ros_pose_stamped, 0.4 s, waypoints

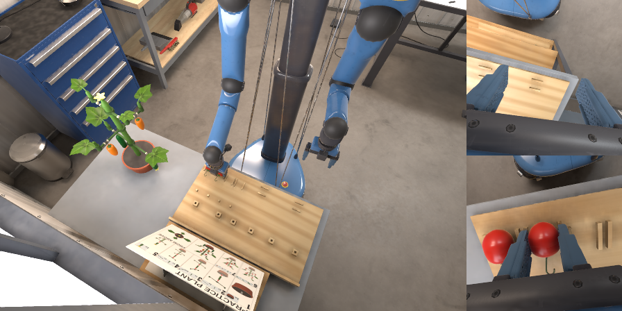R 377 -180 32, -17 2 -99, 10 100 1, 38. L 274 215 225, 0 0 -100, 0 100 0, 94. Base. Camera 859 90 1158, -45 -19 -87, -36 93 -2
right_pose: {position: {x: 0.3775, y: -0.1800, z: 0.0318}, orientation: {x: -0.048, y: -0.995, z: -0.008, w: 0.084}}
right_gripper: {position: 0.0382}
left_pose: {position: {x: 0.2744, y: 0.2155, z: 0.2245}, orientation: {x: 0.001, y: 1.000, z: -0.001, w: 0.000}}
left_gripper: {position: 0.0940}
base: {forward: 0.0000, left: 0.0000, turn_left: 0.000}

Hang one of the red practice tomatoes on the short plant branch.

right_pose: {position: {x: 0.3797, y: -0.1974, z: 0.1067}, orientation: {x: -0.159, y: -0.983, z: 0.091, w: -0.004}}
right_gripper: {position: 0.0283}
left_pose: {position: {x: 0.2744, y: 0.2154, z: 0.2245}, orientation: {x: 0.001, y: 1.000, z: -0.001, w: 0.000}}
base: {forward: -0.0001, left: 0.0000, turn_left: 0.000}
